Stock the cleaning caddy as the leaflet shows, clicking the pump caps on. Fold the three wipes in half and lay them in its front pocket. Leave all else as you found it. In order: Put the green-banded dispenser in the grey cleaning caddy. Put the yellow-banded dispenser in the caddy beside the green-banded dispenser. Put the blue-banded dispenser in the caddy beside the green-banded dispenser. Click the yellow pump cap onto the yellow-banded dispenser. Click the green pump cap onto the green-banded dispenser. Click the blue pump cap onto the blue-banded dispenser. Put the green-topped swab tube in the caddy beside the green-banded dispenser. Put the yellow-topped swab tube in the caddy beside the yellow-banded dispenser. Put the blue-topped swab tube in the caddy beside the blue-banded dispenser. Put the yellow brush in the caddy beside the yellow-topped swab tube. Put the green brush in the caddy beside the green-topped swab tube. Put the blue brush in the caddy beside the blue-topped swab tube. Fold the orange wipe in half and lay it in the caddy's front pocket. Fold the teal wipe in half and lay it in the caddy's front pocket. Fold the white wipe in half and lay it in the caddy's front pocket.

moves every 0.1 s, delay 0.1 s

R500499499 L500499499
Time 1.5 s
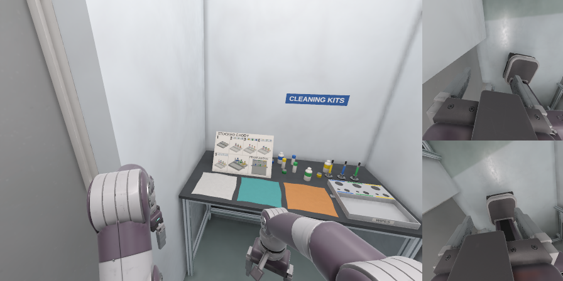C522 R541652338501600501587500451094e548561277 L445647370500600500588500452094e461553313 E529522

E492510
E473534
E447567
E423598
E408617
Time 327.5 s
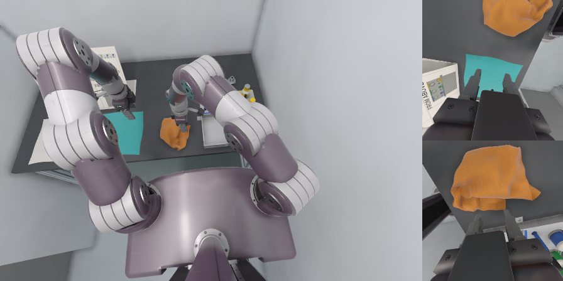C566 R468701358500600500498500600048e494587326 L411676361500600500510500400050e427564320 E494566

R502521500501504500500
R501518500
R501515499
R501512499500500501500
R501508500
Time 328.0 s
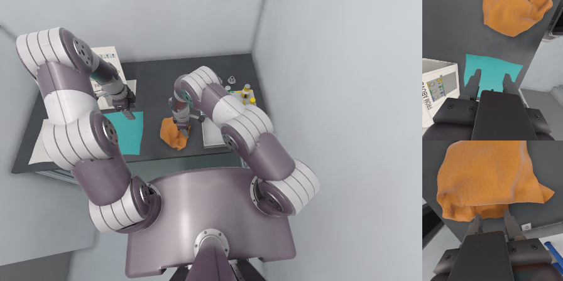C566 R468712358501600500505500600048e493596328 L411676361500600500510500400050e427564320 E494566

hold
R501500499
hold
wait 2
R501500499
R501501499
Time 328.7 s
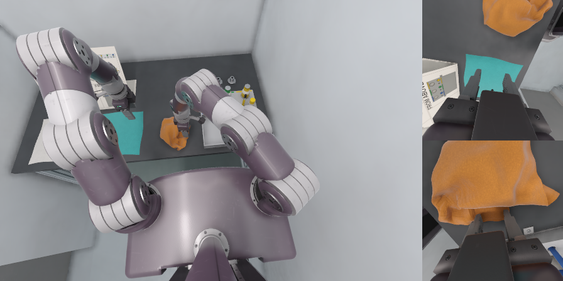C566 R468714358500600500505500600048e493598328 L411676361500600500510500400050e427565320 E494566

R501502499
hold
R501501499500500500503
R501502499500500500496
hold
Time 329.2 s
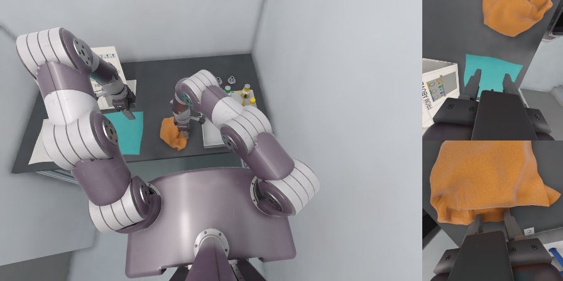C566 R468715358500600500505500600048e493599328 L411676361500600500510500400050e427565320 E494566

R501501500
R501501499499500500497
R501501499500500500490
hold
R502501498499500500509
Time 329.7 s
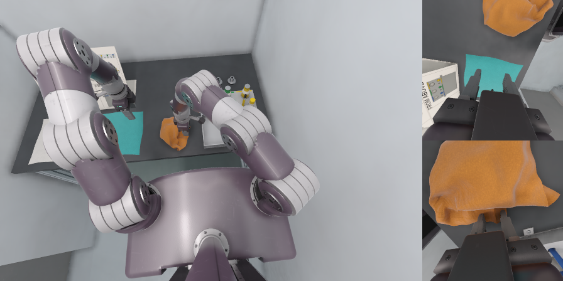C566 R468715358500600501505499600035e493599328 L411676361500600500510500400050e427565320 E494566

hold
hold
hold
R501501499500500500495
hold
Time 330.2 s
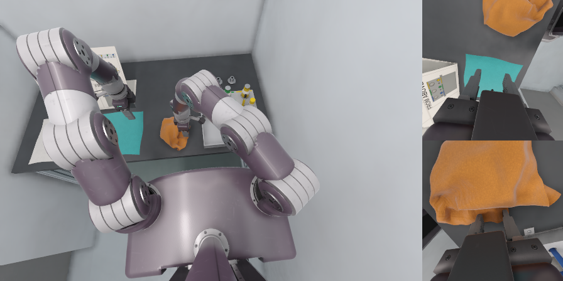C566 R468715358500600500505500600043e493599328 L411676362500600500510500400050e427565320 E494566

R501501499500500500497
hold
R501502498499500500496
hold
R502501498500500500494
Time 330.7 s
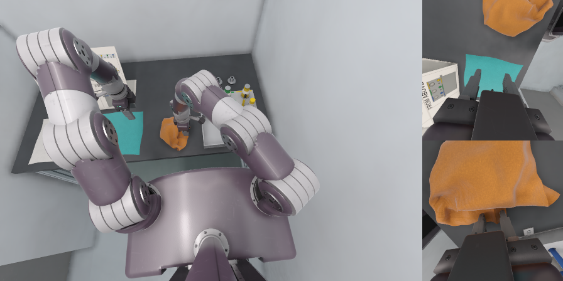C566 R468715358500600500505500600032e493599328 L411676361500600500510500400050e427565320 E494566

hold
R502501498499500500493
R502502498
R502502498500500500494
R502501498
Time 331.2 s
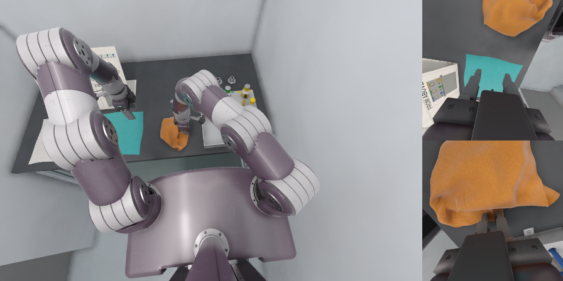C566 R468715358500600500505500600020e493599328 L411676361500600500510500400050e427565320 E494566

R502501498499500499493
R502502498499500499493
R501502498500500500500
R501501498500500500495
hold
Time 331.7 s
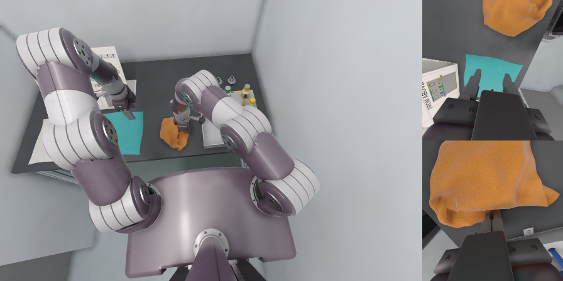C566 R468715358500600500505500600006e493599328 L411676361500600500510500400050e427565320 E494566

hold
R502502498
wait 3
R502496498
R502492497
R502486498
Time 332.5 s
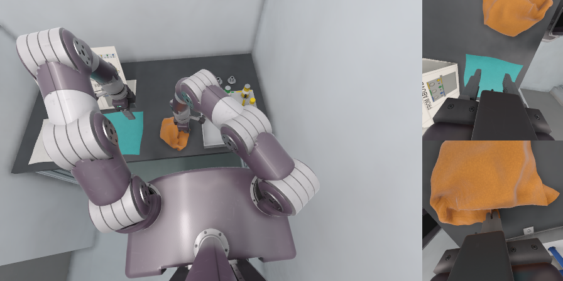C566 R469714358500600500505500600002e493599328 L411676361500600500510500400050e427565320 E494566

R503480498
R503474498
R503471497
R504467497
R504464498
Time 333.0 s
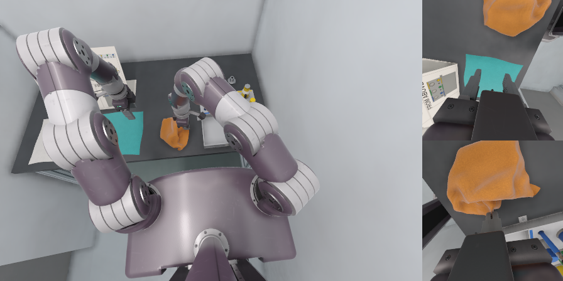C566 R470702357500600500505500600002e494588326 L411676361500600500510500400050e427564320 E494566

R504463498
R504463497
R504463498499498500500
R504463499499496500500
R504463499500495500500
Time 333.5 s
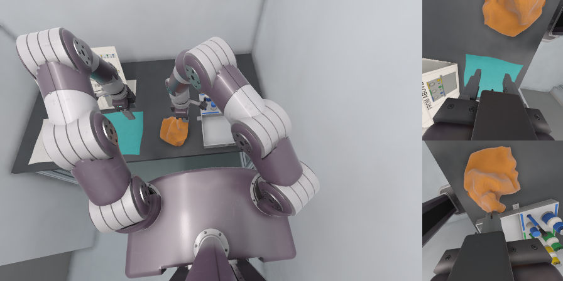C566 R471681357500600500503500600002e499572322 L411676361500600500510500400050e427565320 E494566

R504463499500494500500
R504465499499494500500
R503468500499495500500
R503473500500496499500
R503478500500497499500
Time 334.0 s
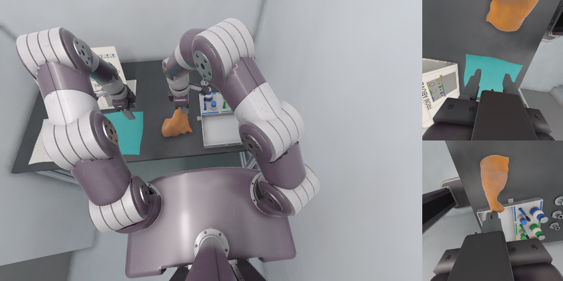C566 R473663357500600500494500600002e504559316 L411676361500600500510500400050e427565320 E494566

R502484499500498500500
R502489499500498500500
R502493499
hold
hold
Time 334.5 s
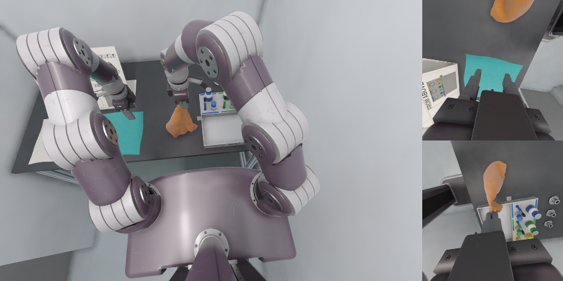C566 R473657357500600500490500600002e507555314 L411676361500600500510500400050e427565320 E494566

hold
hold
R501496499e500497502 L501495499e500497500
R501489499e500490502 L501488499e500490500
R501481499e500483502 L501481499e500483501
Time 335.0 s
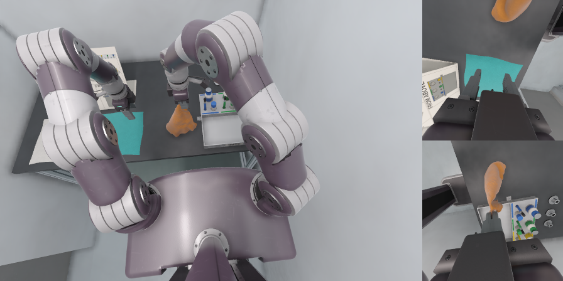C566 R473657357500600500490500600002e507555314 L411676361500600500510500400050e427565320 E494566

R501476499e501478501 L501476499e500478500
R501472499e501476500 L501472499e500475499
R501473499e501477500 L501472499e500476499
R501476499e500479501 L501477499e500479500
R501478499e500480501 L501479499e500480501
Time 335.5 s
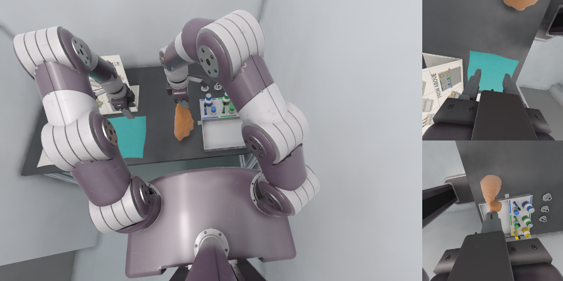C566 R473655357500600500490500600002e507556314 L411675361500600500510500400050e427565319 E494566

R501479499e500480501 L501479499e500480501
R502484499e499482503 L502483499e499483503
R502491499e499489503 L502490499e499490503
R501497499
L501499499
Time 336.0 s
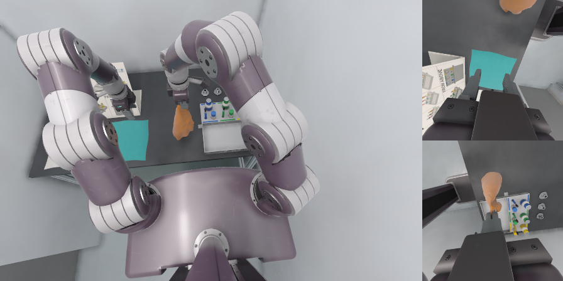C566 R473657357500600500490500600002e506556314 L411677361500600500510500400050e427565320 E494566

hold
hold
hold
hold
hold
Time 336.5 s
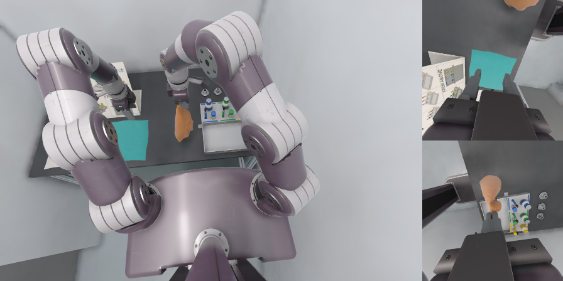C566 R473657357500600500490500600002e506555314 L411676361500600500510500400050e427565320 E494566

hold
hold
hold
hold
hold
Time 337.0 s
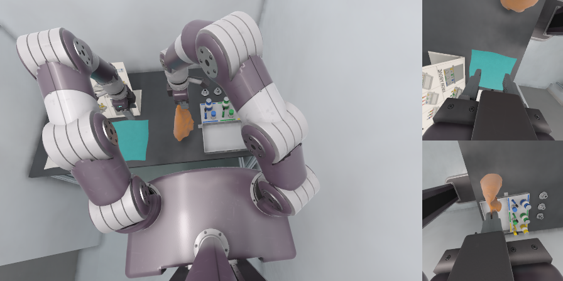C566 R473657357500600500490500600002e506555314 L411676361500600500510500400050e427565320 E494566

hold
hold
hold
hold
hold
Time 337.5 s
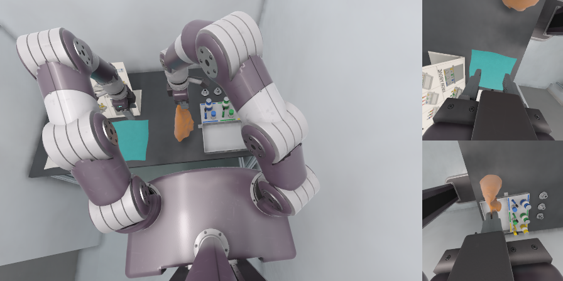C566 R473657357500600500490500600002e506555314 L411676361500600500510500400050e427565320 E494566

hold
hold
hold
hold
hold
hold
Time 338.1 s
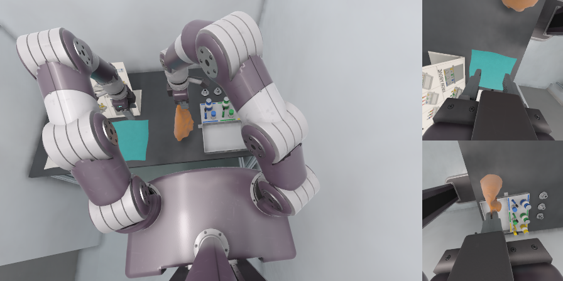C566 R473657357500600500490500600002e506555314 L411676361500600500510500400050e427565320 E494566

hold
R501499499500498501500 L503499499500500499500
R501499499500496501500 L504500499
R502499499500495500500 L506501499501500498500
R502499499500493500500 L509501499501500496500
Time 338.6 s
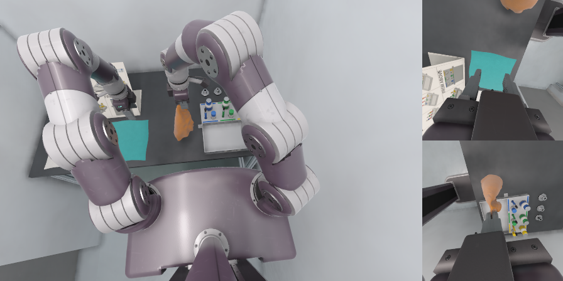C566 R473657357500600500486500599002e507555314 L412677361501600500510500400050e427565320 E494566

R501499499500490500500 L510501499501500495500
R501499499500488500500 L512502499501500494500
R501499499500487500500 L514503498501500494500
R501499499500486500500 L515503499501500493503
R502499499500485500500 L515503499501501492500
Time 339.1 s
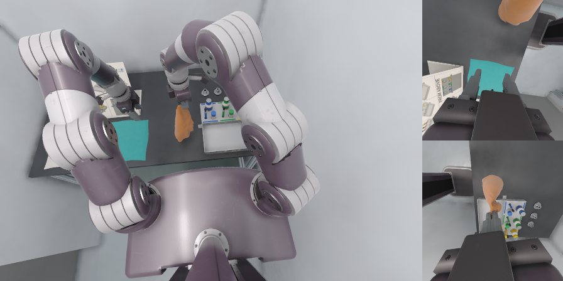C566 R473657357500600499466501594002e507555314 L418679361511599501510500400050e427566320 E494566

R502499499500485501500 L515503499501500492500
R501499499500485501500 L515503498501500493500
R501499499500485500500 L515503498501500493500
R501499499500485500500 L515503499500500493500
R501499499500485500500 L515503499501500492500
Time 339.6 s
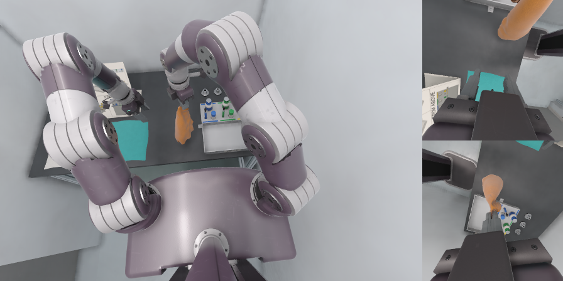C566 R473657357500600499440501580002e507556314 L426681361525597502509500400053e426568321 E494566

R501499499500485500500 L515503499501500492500
R501499498500485501500 L514503499501500493503
R502499498500485501500 L515503499501500493500
R502499499500485500500 L515502498501500492500
R501499499500485500500 L515502498501500492500
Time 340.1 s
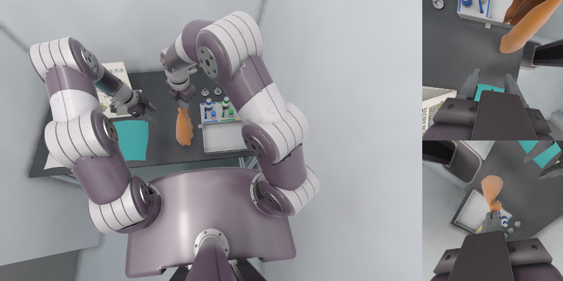C566 R473657357500600499420501559002e507555314 L434683361538592503509500400056e426571323 E494566

R501499499500485500500 L515503499501500493500
R501499499501485500500 L515503499501500493500
R501499499500485501500 L514502499501500493500
R501499499500485501500 L514502498501500493500
R502499499500485500500 L515503498501500492500
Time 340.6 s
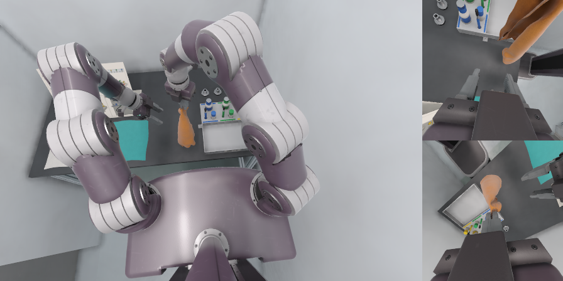C566 R473657357500600499406501534002e507555314 L441685361550586505509500400056e425575324 E494566

R502499499500485500500 L515502499501500492500
R501500499500485500500 L514502500501500493503
R501500499500485500500 L514503499501500493500
R501499499500485501500 L515502498501499493500
R501499499500487501500 L514502498501499493500
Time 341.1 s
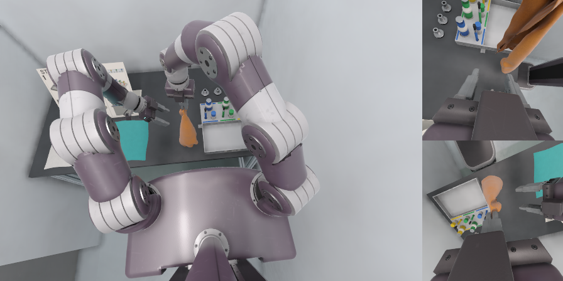C566 R473657357501600499400501505002e506556314 L449687361562578506509500400059e425580326 E494566

R502499499500488500500 L512502499501500494500
R501499499500490500500 L510501499501500495500
R501499499500492500500 L509501499501500496500
R501499499500493500500 L507501499501500497500
R501499499500495500500 L505500498500500498500
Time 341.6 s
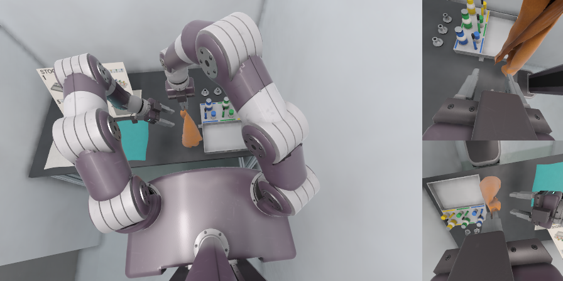C566 R473657357501600499401501485002e506556314 L454689360569572507509501400059e425584327 E494566

L503499499500500499500
hold
hold
hold
hold
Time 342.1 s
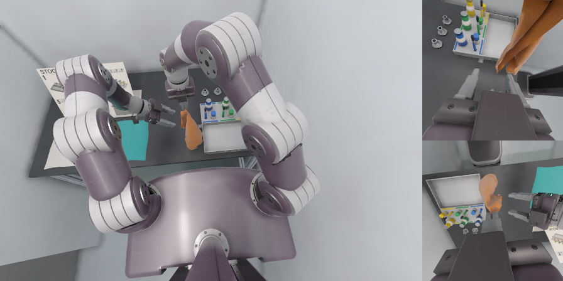C566 R473657357501600499402501482002e506556314 L455689360570571507509500400059e425585327 E494566

hold
hold
hold
hold
hold
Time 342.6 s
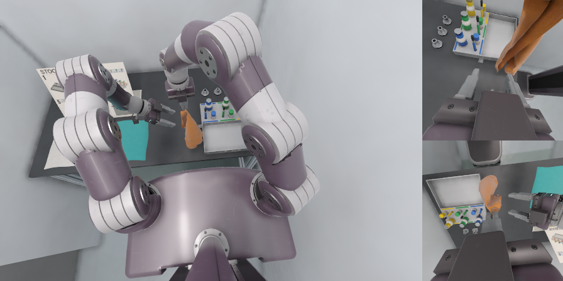C566 R473657357501600499402501483002e506556314 L455689360570571507509500400059e425585327 E494566

hold
hold
hold
hold
hold
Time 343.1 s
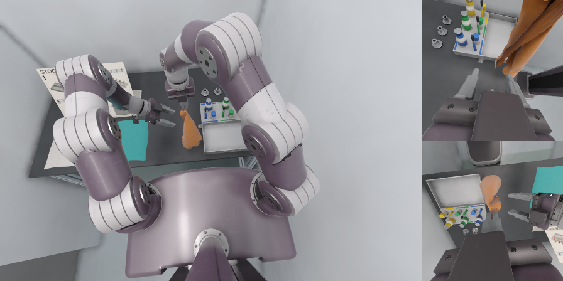C566 R473657357501600499402501483002e506556314 L455689360570571507509500400059e425585327 E494566

hold
hold
hold
hold
hold
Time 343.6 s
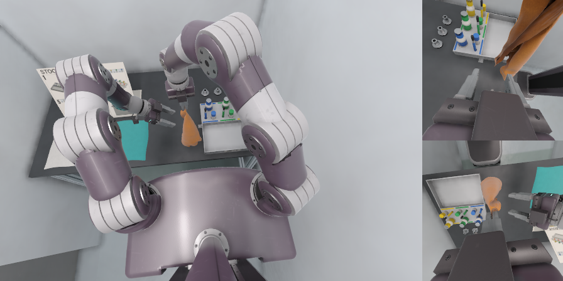C566 R473657357501600499402501483002e506556314 L455689360570571507509500400059e425585327 E494566

hold
hold
hold
hold
hold
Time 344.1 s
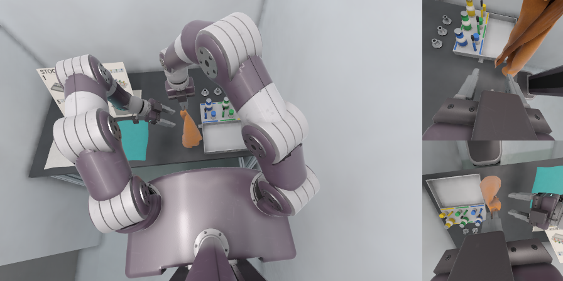C566 R473657357501600499402501483002e506556314 L455689360570571507509500400059e425585327 E494566

hold
hold
hold
hold
hold
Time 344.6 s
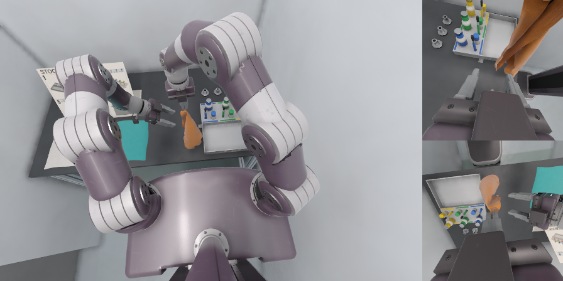C566 R473657357501600499402501483002e506556314 L455689360570571507509500400059e425585327 E494566

hold
hold
hold
hold
hold
hold
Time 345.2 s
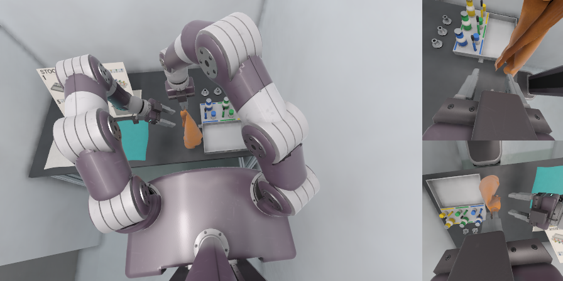C566 R473657357501600499402501483002e506556314 L455689360570571507509500400059e425585327 E494566

hold
hold
hold
hold
hold
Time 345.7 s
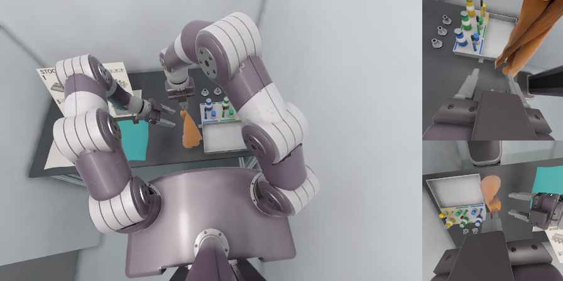C566 R473657357501600499402501483002e506556314 L455689360570571507509500400059e425585327 E494566

hold
hold
hold
hold
hold
hold
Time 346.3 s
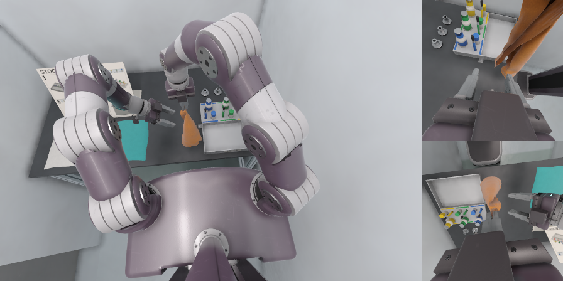C566 R473657357501600499402501483002e506556314 L455689360570571507509500400059e425585327 E494566

hold
hold
hold
hold
hold
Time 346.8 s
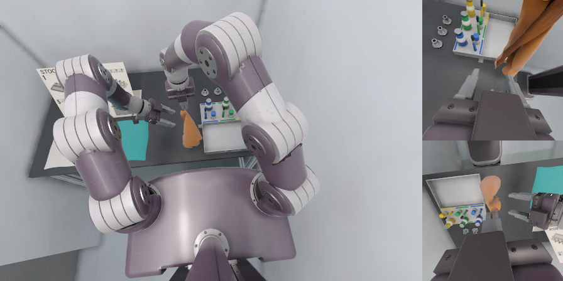C566 R473657357501600499402501483002e506556314 L455689360570571507509500400059e425585327 E494566

hold
hold
hold
hold
hold
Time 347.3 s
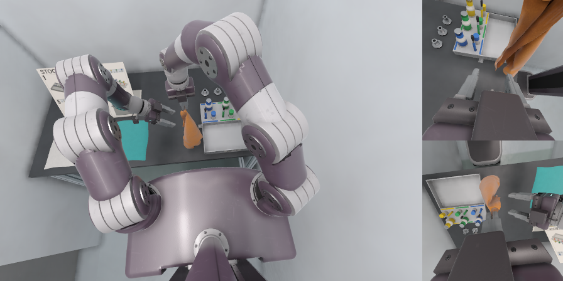C566 R473657357501600499402501483002e506556314 L455689360570571507509500400059e425585327 E494566

hold
L502501497500500500496
L503503496500500500486
L504505494
L506507493500500500488
L507509492
L507510491500500500487
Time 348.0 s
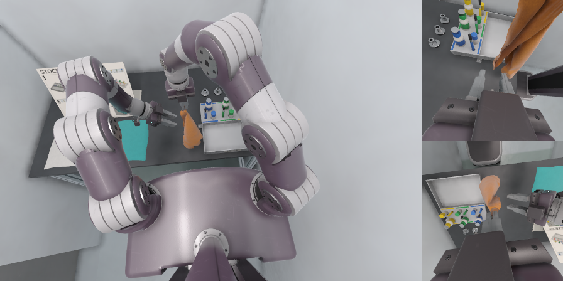C566 R473657357501600499402501483002e506556314 L456691358570571507509500400033e425587328 E494566

L507511491
L508511491500500500490
L507510491
L506508492501500500497
L505505494
